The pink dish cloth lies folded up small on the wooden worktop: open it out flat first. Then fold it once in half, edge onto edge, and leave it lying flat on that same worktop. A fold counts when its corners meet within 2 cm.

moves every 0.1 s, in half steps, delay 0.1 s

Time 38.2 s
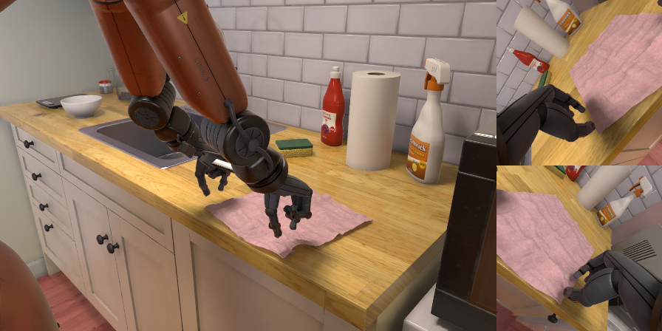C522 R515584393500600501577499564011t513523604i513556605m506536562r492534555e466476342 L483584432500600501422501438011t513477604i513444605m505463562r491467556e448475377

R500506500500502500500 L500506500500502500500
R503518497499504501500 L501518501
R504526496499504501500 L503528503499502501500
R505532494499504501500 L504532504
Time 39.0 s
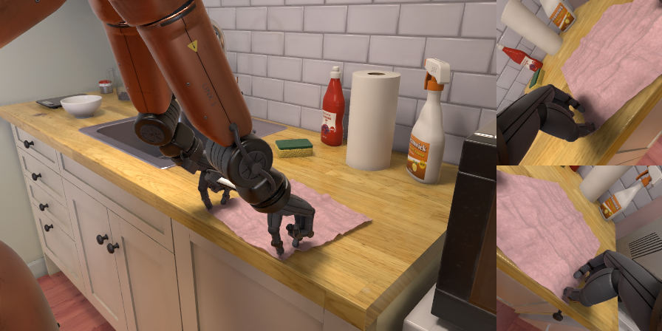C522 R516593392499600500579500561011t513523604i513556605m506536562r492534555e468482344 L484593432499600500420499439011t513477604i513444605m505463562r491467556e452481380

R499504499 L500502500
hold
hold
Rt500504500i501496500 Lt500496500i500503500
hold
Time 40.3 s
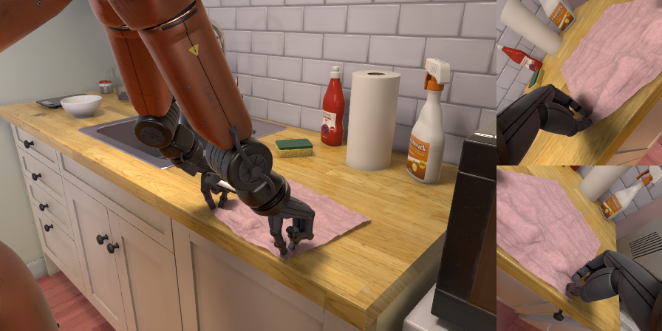C522 R516594392499600500579500561000t513532604i514547604m506536562r492534555e469483344 L484593432500600500420500439000t512469604i513451605m505463562r491467556e452482380

Lt501492497i501508497m500500497r500500497
Rm500500497r500500498
Rr500500498 Lm500500497
R500500500m500500497r500500498 Lm500500497r500500498
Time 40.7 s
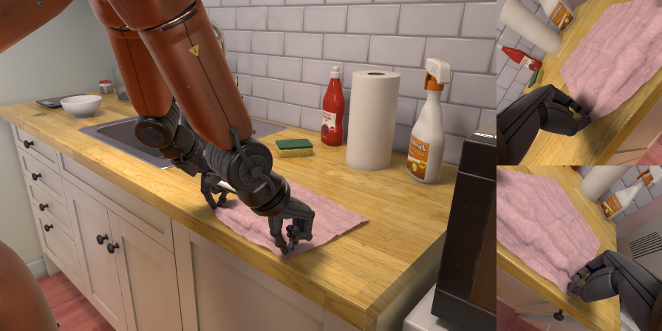C522 R516594392499600500579500561000t513533603i514546604m506537558r492534552e469483344 L484593432499600500420499439000t513466603i514454604m505463560r491466553e452483380

Rm500500497r500500498 Lr500500498
Rr500500498 Lm500500497r500500498
Rm500500498r500501498 Lr500500498
Rm500501498r500501498 Lm500500498r500500498
Lm500500498r500499498
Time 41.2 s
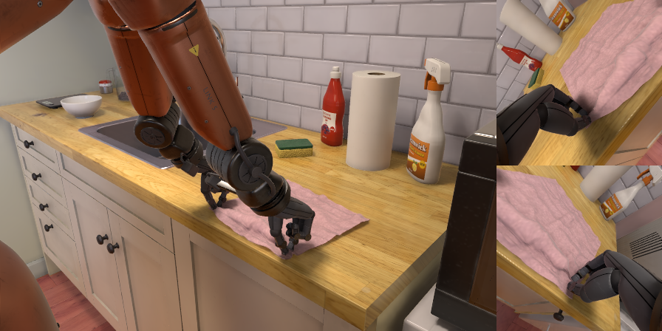C522 R516594392499600500579500561000t513533603i514546604m506537554r492535549e469483344 L484593432499600500420499439000t513466603i514454604m505463556r491466550e452483380

Rr500501499 Lm500500498r500499498
Lm500500498
R500498500 Lm500499498r500499498
R500496500 L500496500e503502494
R500488500 L500488500r500499499
R501478501 L503480500
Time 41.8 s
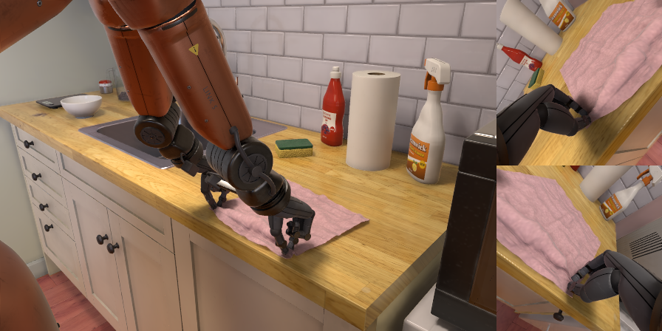C522 R516593392499600500579500561000t513533603i514546604m506538553r492536547e469483344 L484593432499600500421499439000t513466603i514454604m505462553r491465547e452483380

R505466507 L507466504r500499500
R507460510 L510460507
R506462511 L510462507
R506470508 L507470507
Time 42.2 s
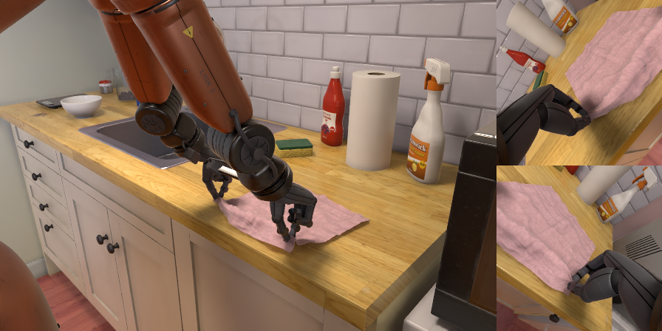C522 R517587393499600500579500561000t513533603i514546604m506538553r492536547e466479344 L486587433499600500421499439000t513466603i514454604m505462553r491464547e449477380

R503482506 L504484504
R501494501
hold
hold
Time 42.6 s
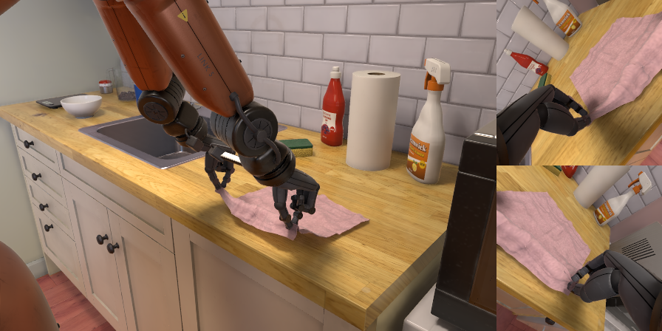C522 R518583394499600500579500561000t513533603i514546604m506538553r492536547e464478343 L487583434499600500421499439000t513466603i514454604m505462553r491464547e446474381

hold
R503482503501498499500 L500480500501498499500
R507460507501494499500 L501458501501494499500
R512432511503490497500 L504428501503488497500
R515410514503486497500 L504404501504486496500
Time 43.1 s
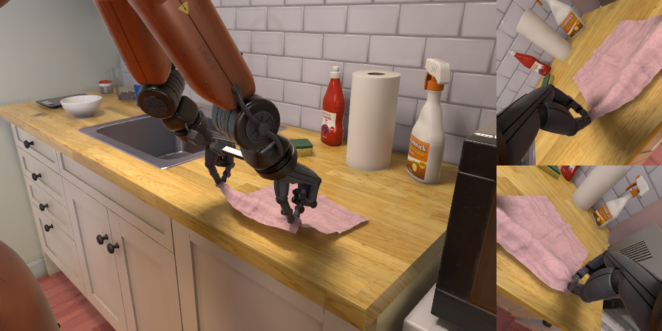C522 R519579395500600501578500563000t513533603i514546604m506538553r492536547e464476342 L487579434500600500422500438000t513466603i514454604m505462553r491464547e444471381

R515398511503486497500 L501392501503488497500
R513396509504490496500 L501392501503490497500
R509394508504496496500 L501388501504494496500
R506400505503498497500 L501396499
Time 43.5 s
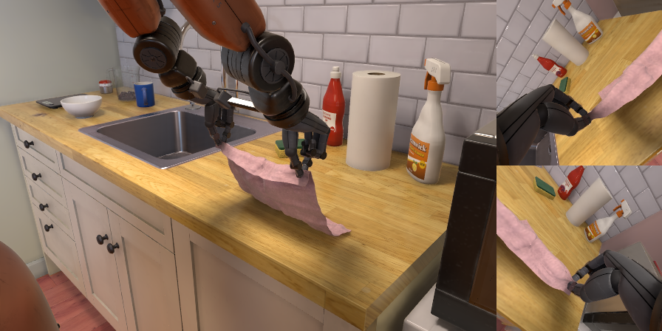C522 R522558398503600503572496569000t513533603i514546604m506538553r492536547e462466334 L488556435503600503428504430000t513466603i514454604m505462553r491464547e429457379

R510420512503500497500 L509418508503500497500
R522452523 L519450520
R535500535501500499500 L534496534501502499500
R547536543503500497500 L543534545501500499500
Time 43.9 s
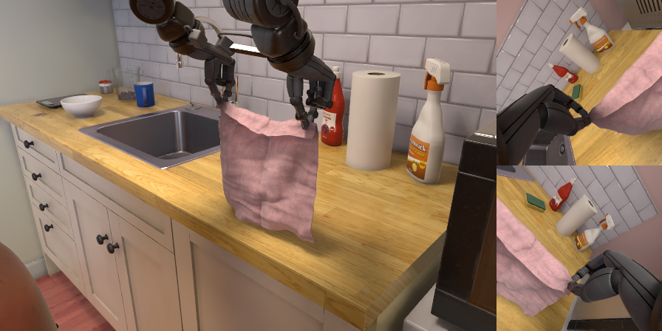C522 R525541400505600505571493570000t513533603i514546604m506538553r492536547e458462332 L490539437505600505429507430000t513466603i514454604m505462553r491464547e415451383

R547558546503500497500 L547558546503500497500
R543562542503500497500 L544564543504500496500
R541562541504500496500 L541564541504500496500
R540562542 L541562541504500496500
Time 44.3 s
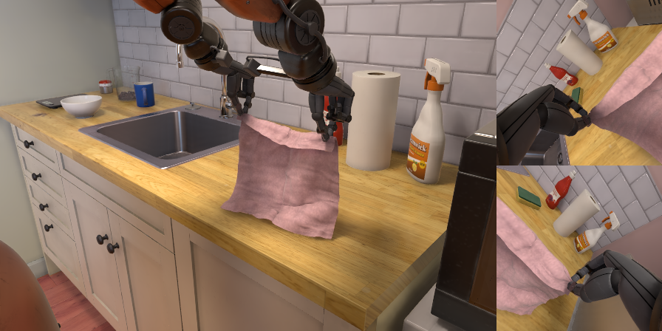C522 R535552410507600506571491570000t513533603i514546604m506538553r492536547e466474340 L499549446507600507429509430000t513466603i514454604m505462553r491464547e426461390

R540564542506500497500 L541564541
R539560541 L539560541503500497500
R530544530503500497500 L530546533503500497500
R519528518 L519528520503500497500
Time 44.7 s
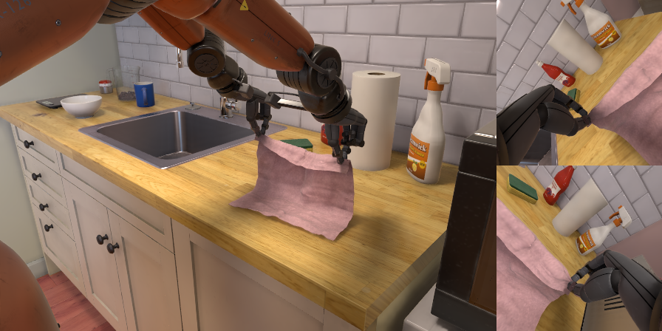C522 R544565419509599509571488569000t513533603i514546604m506538553r492536547e474492346 L508563455509599508429512431000t513466603i514454604m505462553r491464547e437475396

R509512508 L507512510
R501504501501500499500
hold
hold
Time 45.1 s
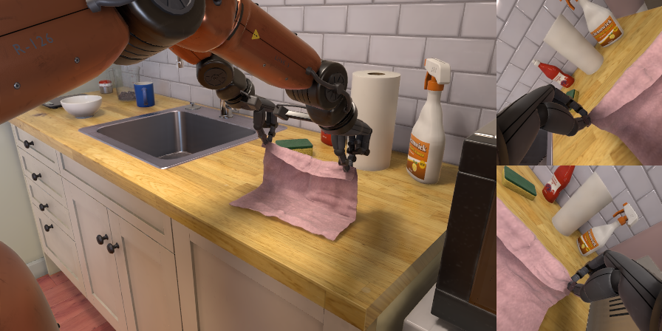C522 R547570421510599510571486569000t513533603i514546604m506538553r492536547e476499347 L511567458510599509429514431000t513466603i514454604m505462553r491464547e439480398

hold
hold
R500498500 L500498497
R500496500
hold
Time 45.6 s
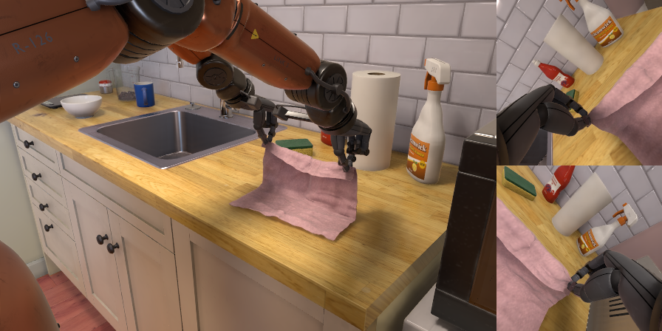C522 R547569422510599510571486569000t513533603i514546604m506538553r492536547e476498347 L511567458510599510429514431000t513466603i514454604m505462553r491464547e439480398

hold
hold
R497502494499496501500e500498500 L491502489499498501500
R495506487496494504500 L483506477496494504500
R491508481495490506500 L476512461495490506500
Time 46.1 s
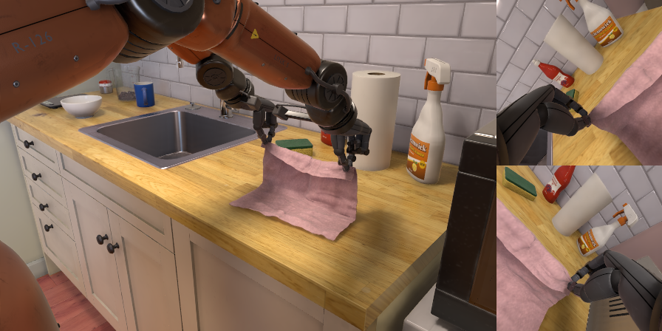C522 R546569421509599509570487570000t513533603i514546604m506538553r492536547e476498347 L511568457509599509430513430000t513466603i514454604m505462553r491464547e440479397

R489510476490488507500 L468516452492488509500
R489510474490486507500 L465518449490486507500
R486516474490488507500 L464522451490486507500
R483522471493492507500 L467528450493490507500
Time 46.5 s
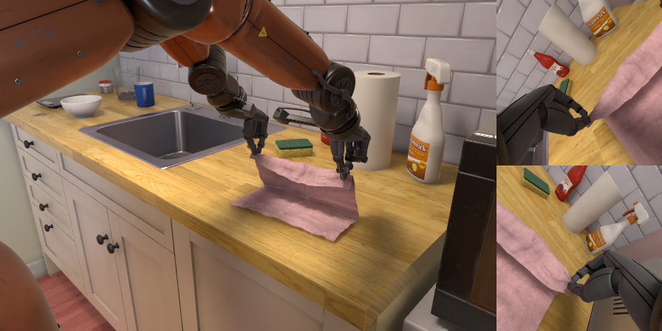C522 R544572416504600504564494576000t513533603i514546604m506538553r492536547e479495345 L504571448504600504435506424000t513466603i514454604m505462553r491464547e443475388

R479532467496494504500 L470534456
R477536466 L473538462499498501500
R476540467 L475540469e535520456
R482540478 L482540481e534528466
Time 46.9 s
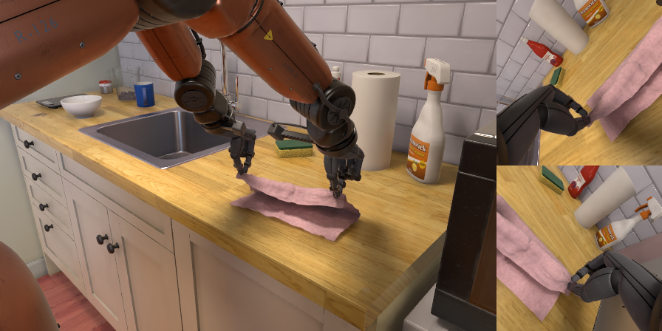C522 R540578410501600501561499579000t513533603i514546604m506538553r492536547e481492341 L497578438501600501439501421000t513466603i514454604m505462553r491464547e448475379

R491540489 L491540489
R498536496 L498534496
R500524500 L500524500
R500510500
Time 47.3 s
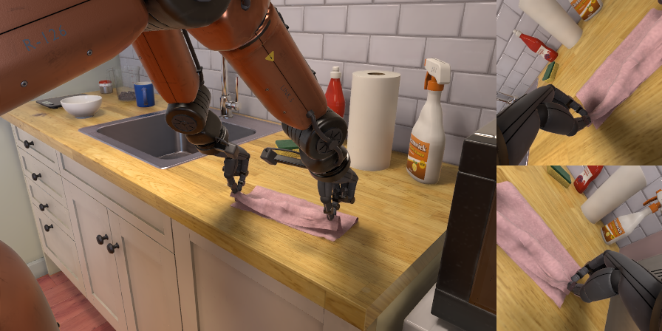C522 R537587407500600501561499579000t513533603i514546604m506538553r492536547e484493340 L495587435500600501439501421000t513466603i514454604m505462553r491464547e454482373

L499502499
hold
hold
R500506500 L501506501
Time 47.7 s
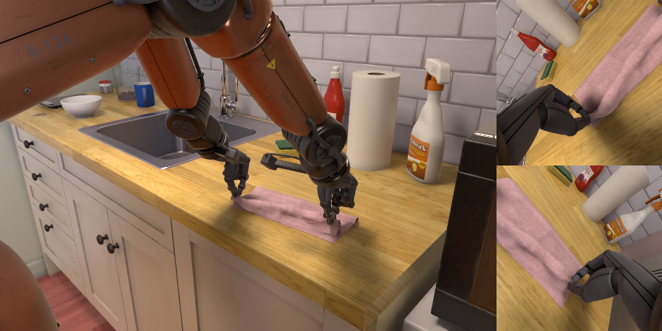C522 R537588407501600501561499579000t513533603i514546604m506538553r492536547e484494340 L495588435501600501439501421000t513466603i514454604m505462553r491464547e455483373

R500514500 L501512501
R501518499 L501516501
R501518499 L501518501i501504499
R500510500t500501500i500499500m500500501r500500501 L501514501t500499500i500501500m500500501r500501502
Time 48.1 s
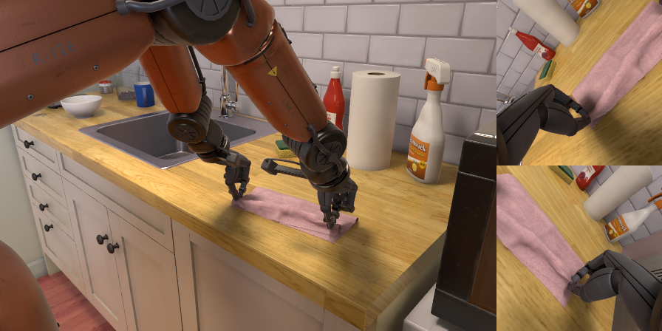C522 R538591407500600501561499579000t513533603i514546604m506538553r492536547e485496340 L495591435501600501439501421000t513466603i514454604m505462553r491464547e456485374

R500504500t500492501i499508501m500498504r500499504 Lt500507501i499493501m500501505r500501504
Rt500487501i499513501m500499506r500500506 L500500500t500512501i499489501m500501506r500502508
Rt500487501i499513501r500498507 Lt500512501i499489501r500502506
Rr500499504 Lr500501504
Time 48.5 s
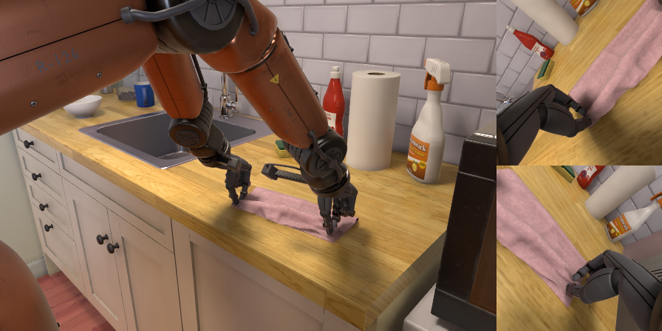C522 R538593407500600501561499579004t513527604i513552605m506536557r492535551e485498341 L496592436501600501439501421002t513471604i513449605m505463557r491465551e457487374

Rm499500502r500499503 Lm500500502r500500502
Rm499500503
Rm500500502 Lm500500502
Rm500500502 Lm500500502
R499498499 L500496500
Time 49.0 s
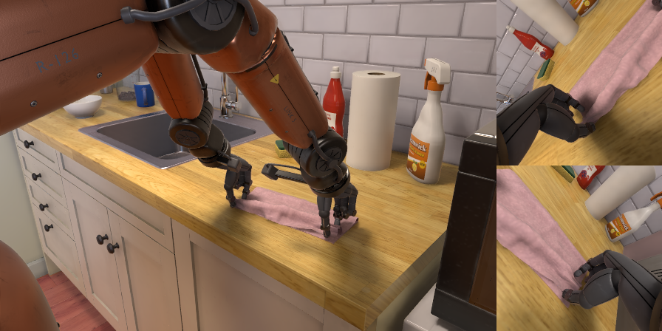C522 R538593407500600501561499579016t513519604i513560605m505536561r492534556e485498341 L496592436501600501439501421013t513479604i513443605m505463560r491466556e457487374

R499488499 L499484499
R500476497 L494472497m500500501
R500460489 L487458499
R499450480 L479450499
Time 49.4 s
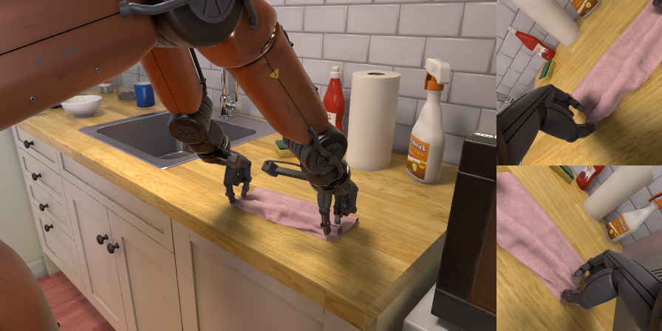C522 R538590406501600501561499579016t513519604i513560605m505536562r492534556e485496340 L495589436501600501439501421013t513479604i513442605m505463562r491466556e456484374

R498444476 L477448498
R499444475 L477448498
R501452479 L479456499
R499464483 L484466499
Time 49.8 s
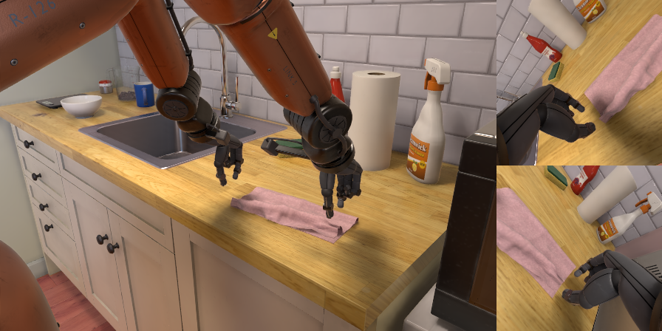C522 R538579402501600501561499579016t513519604i513560605m505536562r492534556e484485335 L491579436501600501439501421013t513479604i513442605m505463562r491466556e449474374

R500480492 L492482500
R500492497
hold
hold
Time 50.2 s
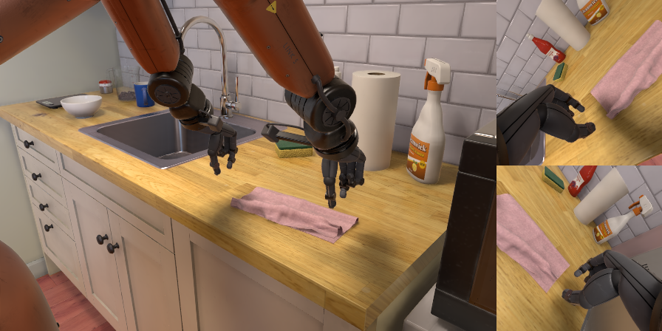C522 R537574399501600501561499579016t513519604i513560605m505536562r492534556e483481333 L488574436501600501439501421013t513479604i513442605m505463562r491466556e446470374

R500506503500502500500t500494500i500506500 L503504500t500506500i500494500
R500512508t500492500i500508500 L508510500t500517500i500483500
R502520513500502500500 L513518501
R503524514 L517522502
